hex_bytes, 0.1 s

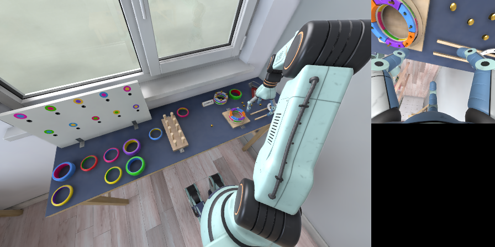R 425 549 475, 7 98 -17, 99 -5 13, 106, tips 0 -61 146, 53 30 146, -53 30 146. Base. Camera 640, 0 83 56, 100 0 0

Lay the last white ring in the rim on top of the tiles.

82F8D180681C83B7CB403800800800800800800800800800800800800
